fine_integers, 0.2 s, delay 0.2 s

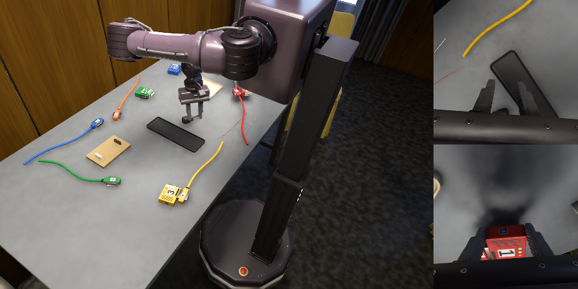R 318 -372 47, -29 24 -93, -64 -77 0, 59. L 310 62 151, -10 9 -99, 66 75 0, 33. Base. Camera -207 816 930, 33 -61 -71, -85 -53 6
31802,-37240,4735,-27839,10103,5492,5916,31009,6190,15056,-10555,-28223,-711,3312,0,0,0

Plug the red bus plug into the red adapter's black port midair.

31769,-37201,1915,-28005,10155,5035,4952,31004,6192,15052,-10554,-28225,-697,3313,-15,-17,-1
